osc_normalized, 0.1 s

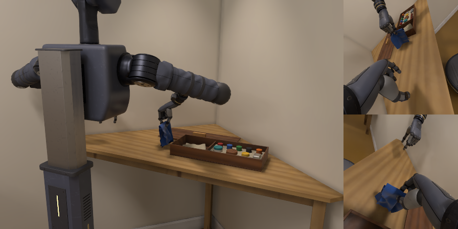R 495 -112 123, 0 0 -100, 3 100 0, 0, tips 15 41 123, 17 55 124, 7 45 63, -10 43 56, -22 42 51. L 414 193 129, 0 0 -100, -46 89 0, 40, tips 15 -9 125, 15 -84 125, 7 -43 74, -10 -40 66, -21 -39 60. Base. Camera -895 -743 550, 89 38 -24, 40 -92 1

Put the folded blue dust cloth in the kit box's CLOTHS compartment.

[-0.005, -0.052, -0.006, 0.001, -0.002, -0.013, 1.00, 0.000, 0.000, 0.000, 0.000, 0.000, 0.000, 0.000, 0.000, 0.000, 0.000, 0.000, 0.000, 0.000, 0.000, 0.000, 0.000, 0.000, 0.000, 0.000, 0.000, 0.000, 0.18, 0.000, 0.000, 0.000, 0.000, 0.000, 0.000, 0.000, 0.000, 0.000, 0.000, 0.000, 0.000, 0.000, 0.000, 0.000, 0.000, 0.000, 0.000]
